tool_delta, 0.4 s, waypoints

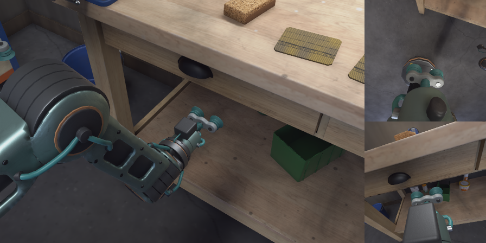R 34 605 582, 58 1 81, 81 0 -58, 40. L -361 434 602, 0 100 0, 81 0 -58, 40. Camera 639, -2 73 69, 100 3 0

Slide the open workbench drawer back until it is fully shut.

done
